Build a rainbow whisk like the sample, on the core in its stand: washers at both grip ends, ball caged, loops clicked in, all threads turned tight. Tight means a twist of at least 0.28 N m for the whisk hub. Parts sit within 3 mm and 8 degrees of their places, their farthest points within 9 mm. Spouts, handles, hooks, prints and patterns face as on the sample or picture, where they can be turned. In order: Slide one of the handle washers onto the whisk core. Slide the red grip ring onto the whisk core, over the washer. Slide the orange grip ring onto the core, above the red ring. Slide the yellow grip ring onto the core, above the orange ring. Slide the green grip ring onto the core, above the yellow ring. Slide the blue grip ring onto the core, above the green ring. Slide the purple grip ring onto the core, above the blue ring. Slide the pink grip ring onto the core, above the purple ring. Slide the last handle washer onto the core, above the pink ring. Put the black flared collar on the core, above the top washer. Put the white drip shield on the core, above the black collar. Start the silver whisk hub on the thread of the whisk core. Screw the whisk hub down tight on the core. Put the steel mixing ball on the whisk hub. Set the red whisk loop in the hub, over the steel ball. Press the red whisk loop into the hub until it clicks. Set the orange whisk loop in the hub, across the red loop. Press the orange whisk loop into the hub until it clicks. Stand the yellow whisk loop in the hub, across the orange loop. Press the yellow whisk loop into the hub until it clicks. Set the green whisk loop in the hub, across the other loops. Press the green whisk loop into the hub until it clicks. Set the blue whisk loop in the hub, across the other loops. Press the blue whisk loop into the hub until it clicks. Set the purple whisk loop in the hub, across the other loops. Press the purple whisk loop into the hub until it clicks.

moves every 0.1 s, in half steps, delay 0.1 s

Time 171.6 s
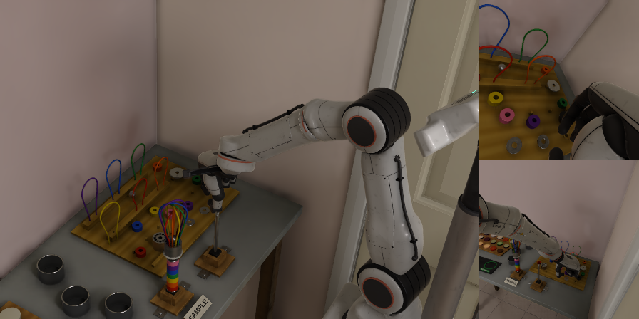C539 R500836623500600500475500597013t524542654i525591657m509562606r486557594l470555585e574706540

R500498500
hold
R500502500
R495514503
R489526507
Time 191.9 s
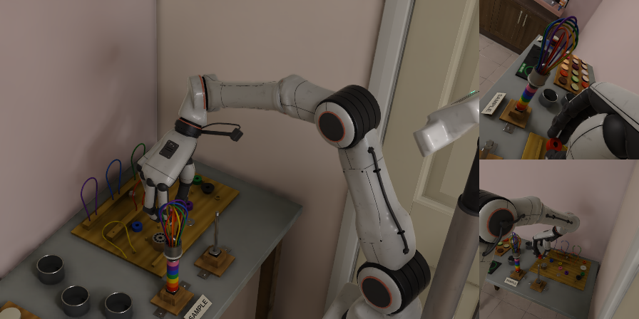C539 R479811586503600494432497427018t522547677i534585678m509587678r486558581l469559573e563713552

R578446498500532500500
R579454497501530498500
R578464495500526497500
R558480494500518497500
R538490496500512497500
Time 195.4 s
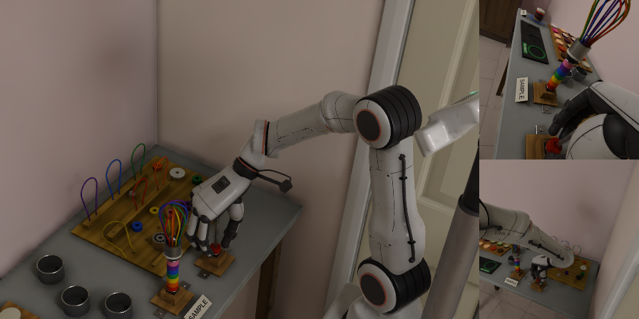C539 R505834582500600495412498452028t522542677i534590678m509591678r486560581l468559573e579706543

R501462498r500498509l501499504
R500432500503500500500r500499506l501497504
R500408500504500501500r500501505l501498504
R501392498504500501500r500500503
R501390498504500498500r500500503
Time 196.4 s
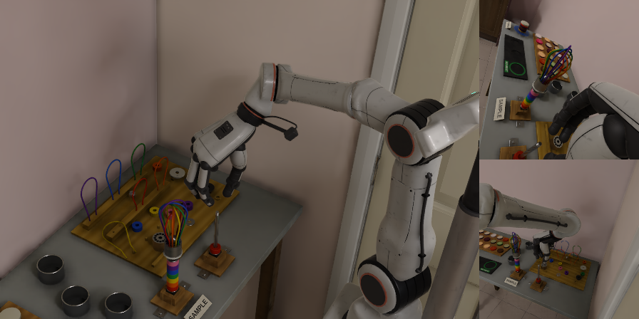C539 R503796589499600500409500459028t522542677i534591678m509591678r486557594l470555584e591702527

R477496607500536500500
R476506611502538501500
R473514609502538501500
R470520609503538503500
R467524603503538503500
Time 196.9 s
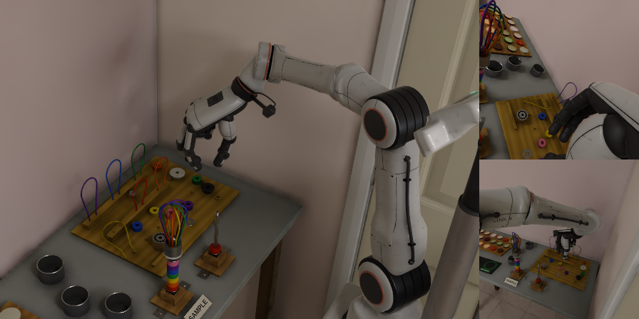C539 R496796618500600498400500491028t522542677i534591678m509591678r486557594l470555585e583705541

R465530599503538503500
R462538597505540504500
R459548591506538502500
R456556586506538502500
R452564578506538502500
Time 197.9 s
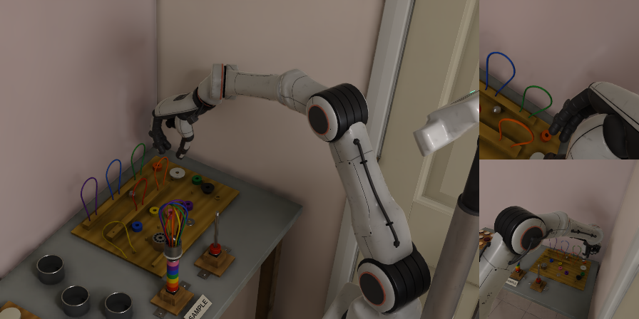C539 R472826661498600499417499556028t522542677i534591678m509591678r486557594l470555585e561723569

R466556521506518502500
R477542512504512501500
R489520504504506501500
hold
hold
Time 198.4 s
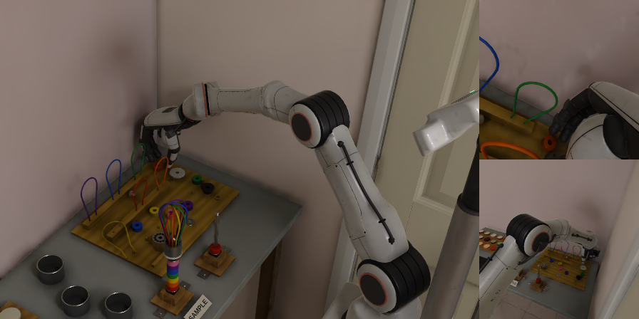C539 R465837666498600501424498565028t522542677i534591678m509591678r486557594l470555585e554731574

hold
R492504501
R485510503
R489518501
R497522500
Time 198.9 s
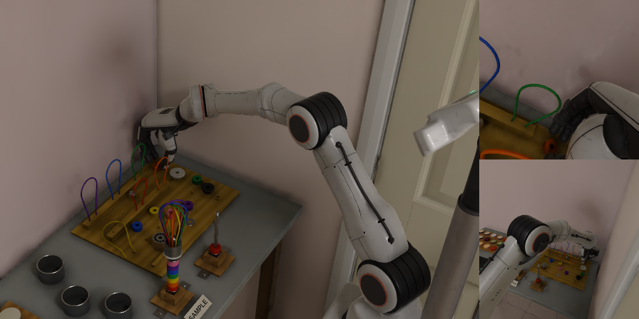C539 R463839666498600502424497565028t522542677i534591678m509591678r486557594l470555585e553733574

R501514498
R501508498
hold
Rt500504500i499498500m500498500
R501502498t500506500i499495500m500496500
Rm500496500
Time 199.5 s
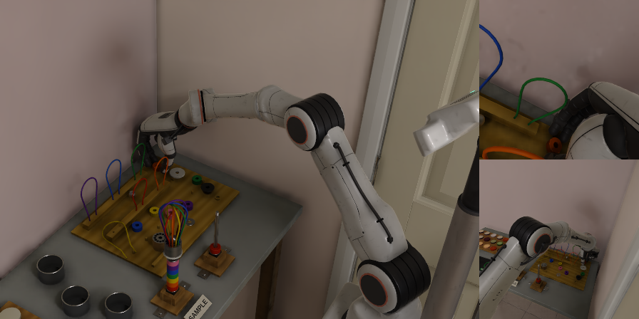C539 R463842666498600502424497565027t522542677i534591678m509591678r486557594l470555585e552734575

Rt500506499i500495500m500496500
Rt500502499i500495500m500501500
Ri500495500m500501500
Rt500505498i500499499m500498499r500500499
R501500498t500510498i499498499m500495499r500501497l501501497
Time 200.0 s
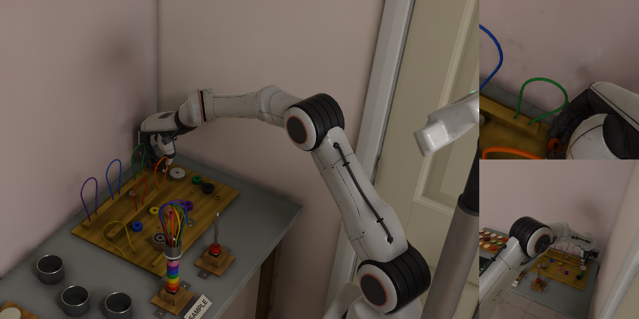C539 R463842666498600502424497565020t522545677i534584679m509588678r486557594l470555585e552734575

R503488500t501515496i499496498m500493498r500500496l501501496
R504468498r500500496
R511438491500496500500i499494498r500500496l501501496
R520416480500492500500t501512497r500500496
R534408469500488500500r500501496l501501497
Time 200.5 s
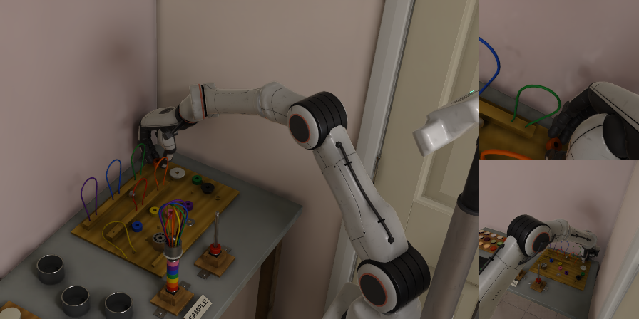C539 R464836666498600502424497564017t522548676i534585678m509588678r486557589l470556580e554731573

R546412455498484499500r500501496l500501497
R551418441498480499500
R551428431497476500500r500501496l500501497
R550442419496474499500
R548452412497472497500m500493497r499501497l500501497
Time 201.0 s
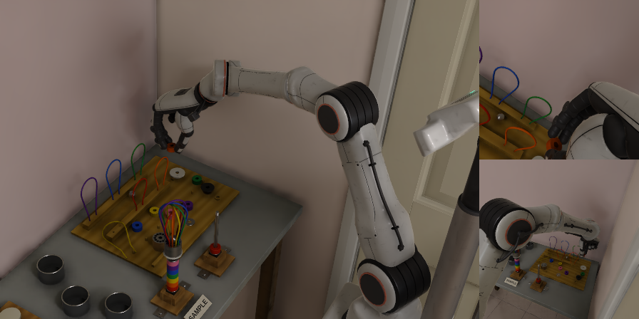C539 R475814653497600502415496552017t522548676i534585678m509587678r486558583l470558575e566716561

R548460407497472497500
R546466403496470499500r499502498
R546472400496470499500
R543478400497470497500
R543482397497468497500
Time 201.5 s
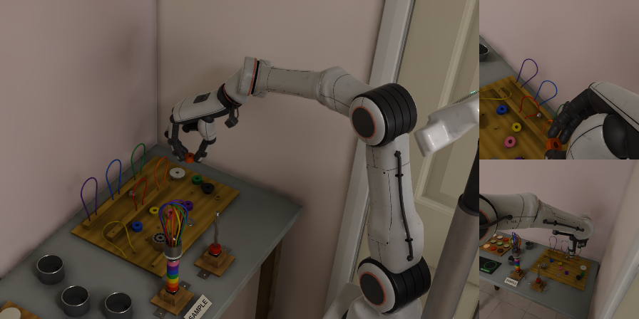C539 R487804629497600502404496528017t522548677i534585678m509587678r486560580l469559572e579706544

R540484398496468499500
R540488398496470499500
R539490399497470497500
R535494404497472497500
R530496415495474496500
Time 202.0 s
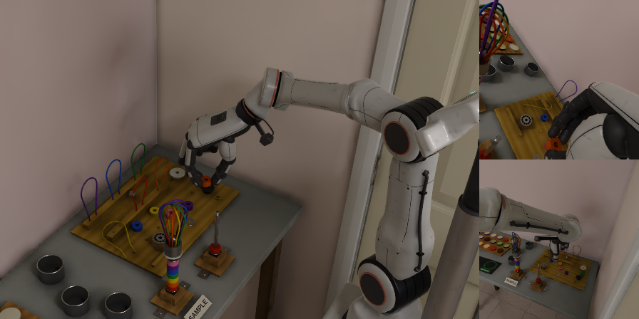C539 R498800602496600501400496500017t522548677i534585678m509587678r486560580l469559572e591702527

R525498434494480498500
R517498452496484499500
R511498472
hold
hold
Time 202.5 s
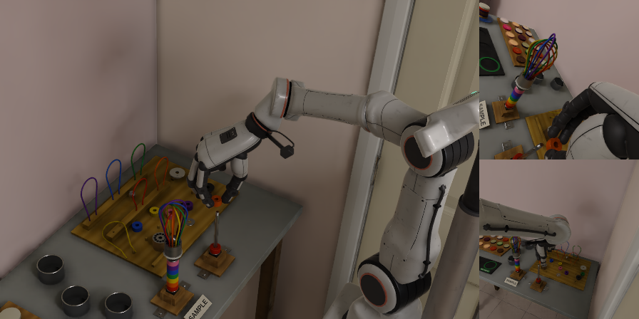C539 R504799586497600500401497484017t522548677i534585678m509587678r486560580l469559572e597702519

hold
hold
R503504487500500500500
R507506477503500500500
R507508480504500501500
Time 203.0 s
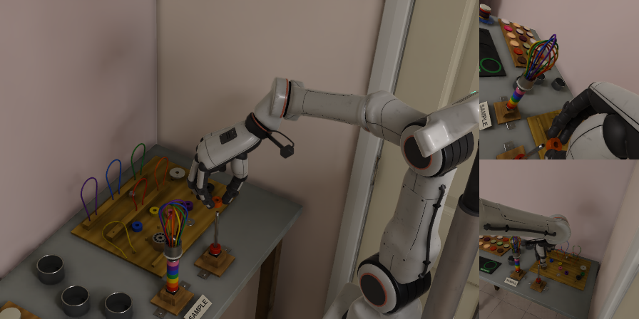C539 R504800585497600499401497484017t522548677i534585678m509587678r486560580l469559572e597702519

R505508488
R501510496
R500512500
R500518500
R501528498
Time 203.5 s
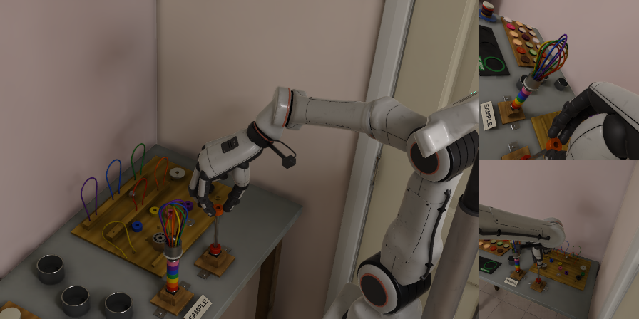C539 R505802582497600501401497484017t522548677i534585678m509587678r486560580l469559572e599702517

R501550498
R500570500
R500586500
R503584500
R503570500
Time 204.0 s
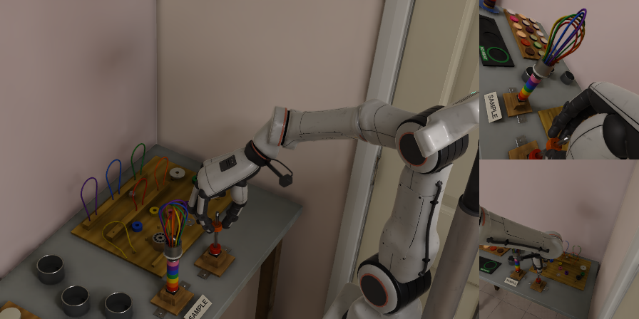C539 R505818582497600501401498484017t522548677i534585678m509587678r486560580l469559572e594702523

R503552500
R501528498
R501512498t500509498i499496499m499495498r500501499
R501502498t500503499i500499499m500498499
R501502498t500499500i500501500m500501500r500499500
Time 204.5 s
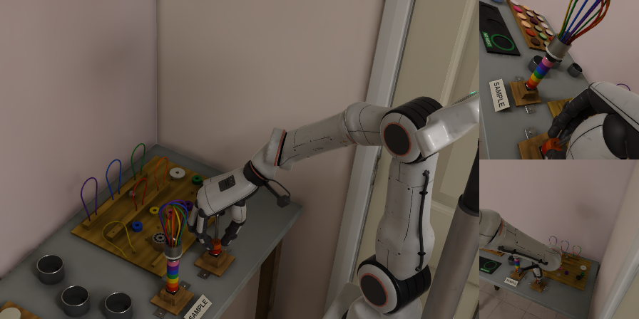C539 R505830582497600501401498484018t522547677i533585678m509587678r486560580l469559572e589702529

Rt500499500i500501500r500499500
Rt500499500i500502500m500502500
Rt500498500i500503500m500503500
Rt500497500i500504500m500504500
Rt500497500r500500501l500499501
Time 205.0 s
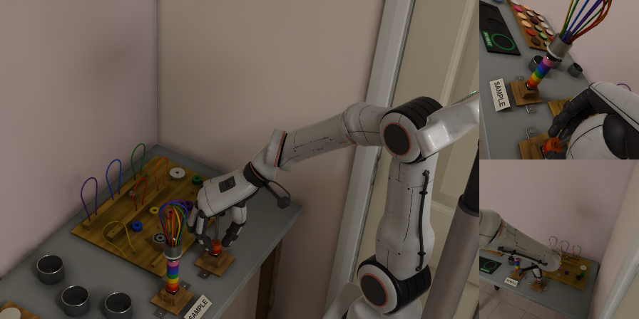C539 R505830582497600501401497484023t522545677i534588678m509590678r486560580l469559572e589702529

R502496501i500502500m501500500r500499506l500498505
R502482501m500499500r500499505
R500464500r500498510l501498508
R500434500r500499507l501500505
R500408500500500497500r500499506l500501504
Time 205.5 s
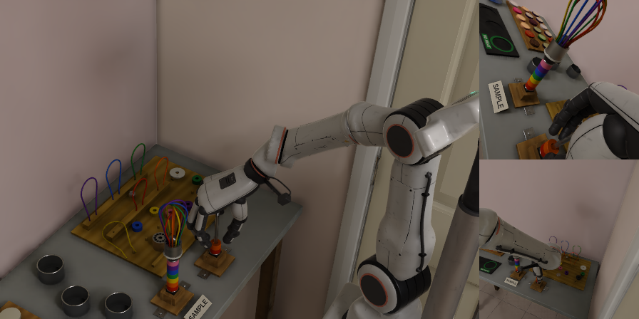C539 R505827582497600501401497484028t521542677i534591678m509592678r486558586l469557578e591702527

R502394501498500496500r500500503l500500502
R500390503497500495500r500500502
R500406503495506496500l501499501
R497426503497514497500t500499500i500501500m500501500l501499501
R496454505498524499500l501499501
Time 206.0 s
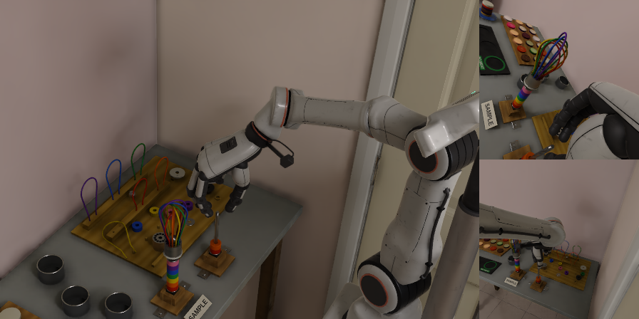C539 R505800582499600500401499486028t521542677i534591678m509591678r486557593l469556583e599702517

R494470508498532499500t500499500l501499501
R494484508498536499500
R495492509499538502500l500500501
R495496509500538503500
R492498509502538501500
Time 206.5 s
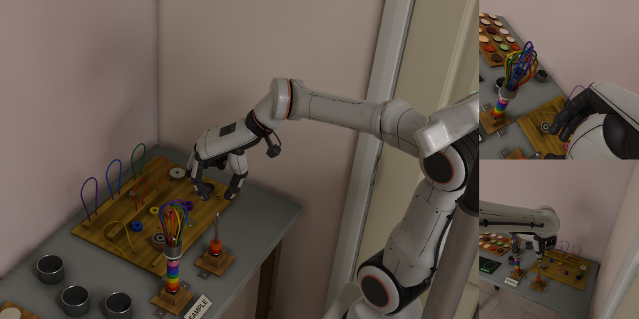C539 R503793584500600498401500516030t521541677i534592678m509592678r486557593l470555584e604703511

R491500511502538501500
R491500511502538501500
R491502511502538501500
R488504511502538501500
R485506514500538500500
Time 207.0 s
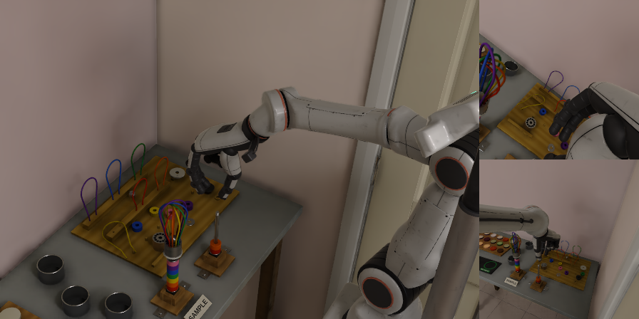C539 R501793587498600498413499550030t521541677i534592678m509592678r486557594l470555585e608704510

R485508514500538500500
R484510515502538501500
R484512515502538501500
R483514517502538501500
R482518518500538500500
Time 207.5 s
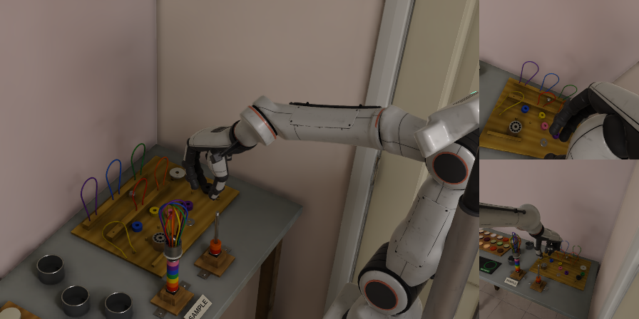C539 R496796591497600498436499577030t521541677i534592678m509592678r486557594l470555585e606703514

R480522520500538500500
R479524522502538501500
R476528522502538501500
R475528523502538501500
R474532525502538501500
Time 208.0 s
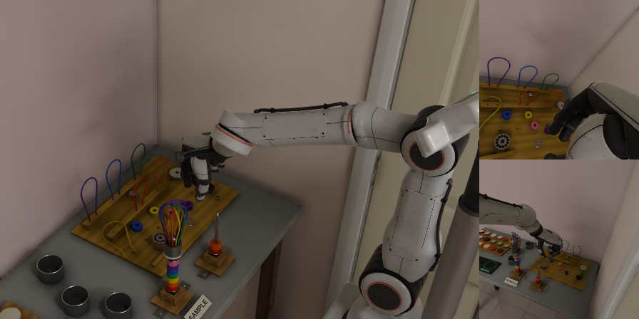C539 R490802596495600499468499595030t521541677i534592678m509592678r486557594l470555585e595702522

R469536527502538501500
R467542530500538500500
R467546530500538500500
R463550531502540501500
R460552534503538503500
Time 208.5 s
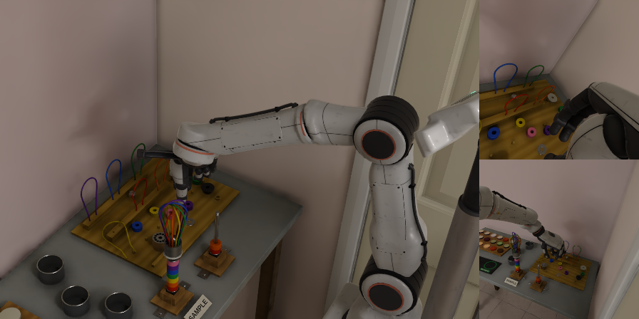C539 R482812604495600501504500600030t521541677i534592678m509592678r486557594l470555585e574705531

R458560537502538501500
R455564538502536501500
R455564538503534503500
R459560536503530503500
R468548528502522501500
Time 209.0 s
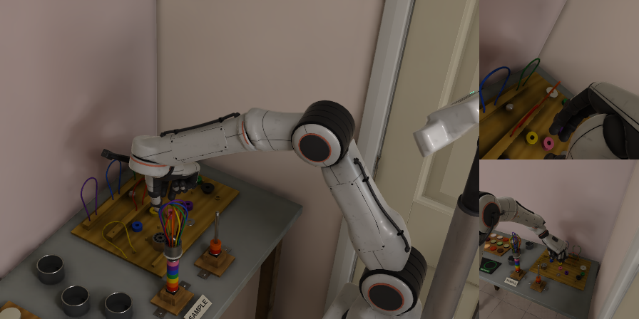C539 R469829614495600504539498592030t521541677i534592678m509592678r486557594l470555585e549717542

R476538522502516501500
R487520512502508501500
hold
hold
hold
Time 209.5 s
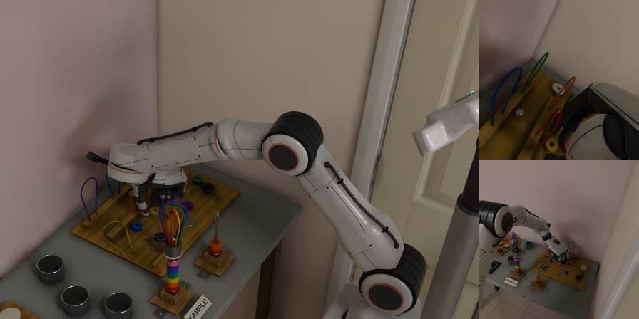C539 R463838619496600505550498586030t521541677i534592678m509592678r486557594l470555585e538727547

R505504507
R508510512
R507516511
R503518503
R501516498
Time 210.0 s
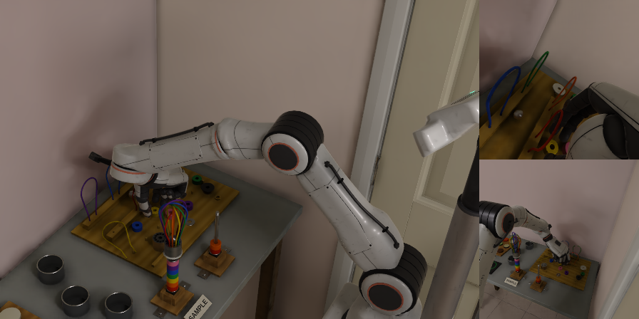C539 R464840621495600505550498586030t521541677i534592678m509592678r486557594l470555585e538727548

R503508500
hold
R503498500t500503500i500498500m500497500
R501500498t500506500i500496500m500495500
Ri500496500m500495500
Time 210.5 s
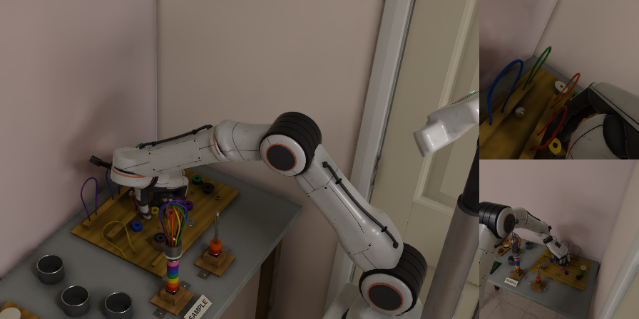C539 R464842621495600505550498586029t521542677i534592678m509592678r486557594l470555585e537728548

Rt500505500i500495500m500495500
Rt500500499i500495500m500495500
Ri500498500m500500499
Rt500506498m500498498l500500499
Rt501513497i499499499m500497498r500500496l501500496
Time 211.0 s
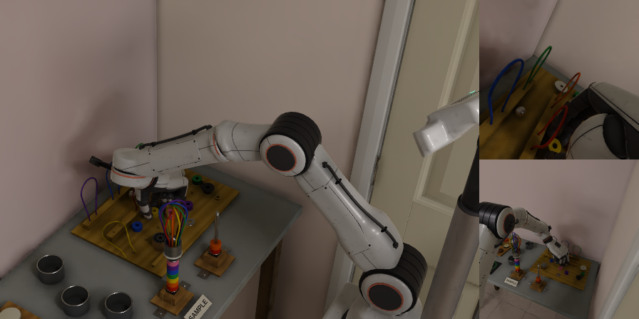C539 R464842621495600505550498586020t521544677i534586678m509586678r486557594l470555585e537728548

R503486500t501515496i499496498m500494498l501501496
R504468498500502500500t501513497i499495498r500500496l501501496
R510442488500508500500t501511497i499494498r500500496l501501496
R518424473500516500500r500500496
R529416457500524500500r500501496l500501497
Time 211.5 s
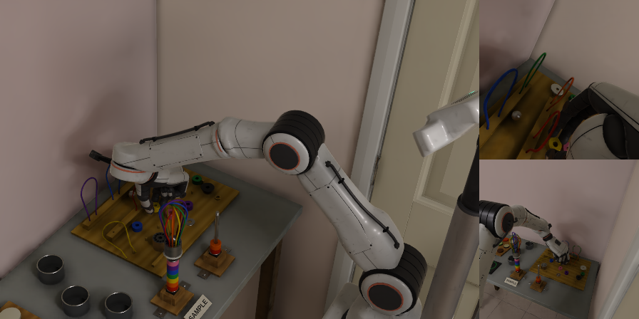C539 R465836620495600506552498585017t521548676i534587678m509587678r486557588l470556579e539726547

R537424445500532500500r500501496l500501497
R539434439500536500500
R542438439498536499500r499501496l500501497
R543442440498536499500
R545444441498538499500
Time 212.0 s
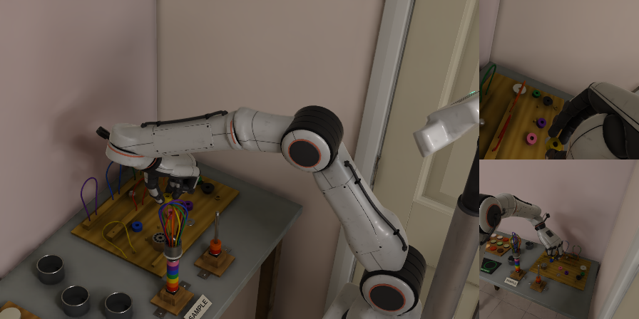C539 R474816606496600508574498567017t521548676i534587678m509587678r486558583l470558575e547718540

R547450442497538497500r500502498l500501498
R548454444497538497500
R548460447497536497500
R551462449497538497500
R552470455497538497500
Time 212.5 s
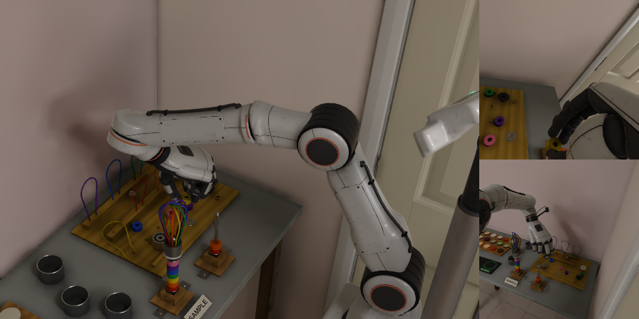C539 R486803591498600508592498538017t521548676i534587678m509587678r486560579l469559572e553713536

R554478459498538499500
R557490464498536499500
R554498470497532497500
R542504481497524497500
R528504489498516499500
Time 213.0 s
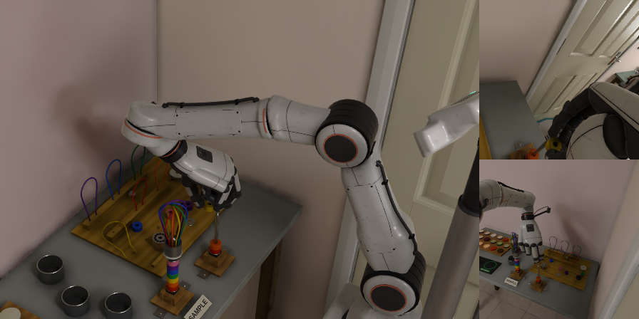C539 R500798580501600508600498507017t521548676i534587678m509587678r486560579l469559572e561709534

R514504496
hold
hold
hold
hold
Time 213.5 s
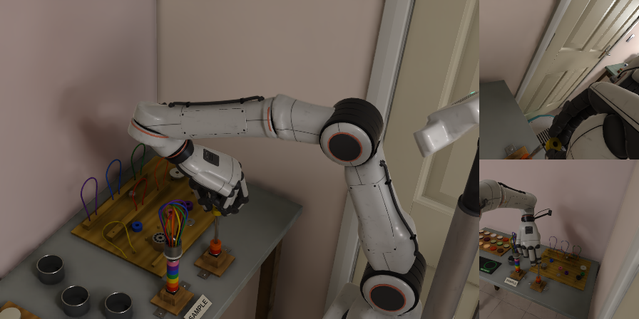C539 R503799579502600507600498500017t521548676i534587678m509587678r486560579l469559572e562709534

hold
R504500501
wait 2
R503498500
hold
R503498503
R502500510500500497500
R500504518498500496500
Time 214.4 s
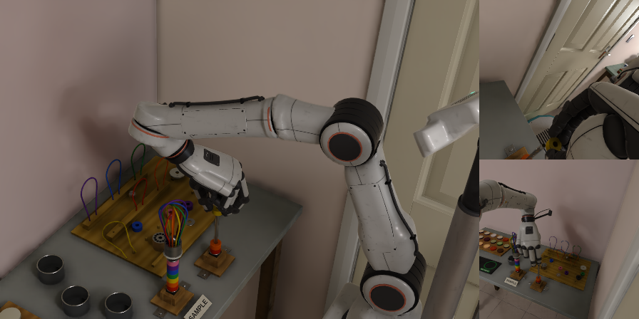C539 R504799579502600507600498500017t521548676i534587678m509587678r486560579l469559572e562709534

R500508518498500496500
R502508510
R503510503
R503512500
R503514500
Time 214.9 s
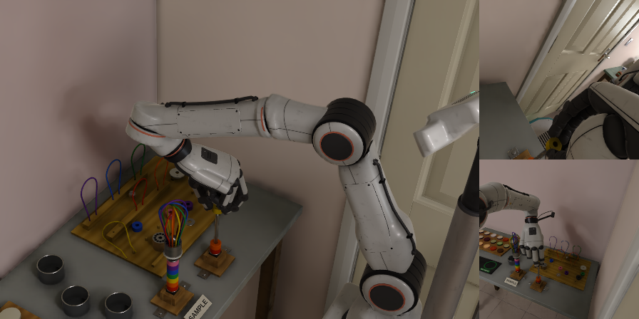C539 R504801582505600506600495500017t521548676i534587678m509587678r486560579l469559572e559710536

R502520501
R503540500
R503562500t502510497i499494498m499493497r499501500
R501574498
R501574498
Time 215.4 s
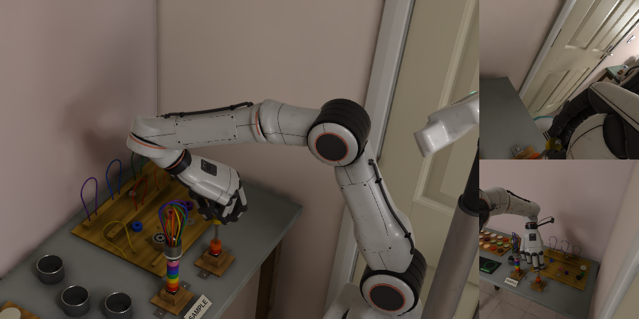C539 R504811582506600506600495500017t522548676i534587678m509587678r486560579l469559572e556712537

R503560500
R503540500
R503522500
R503510500t500508498i499496499m500496499
Rt500503500i500499500m500498500
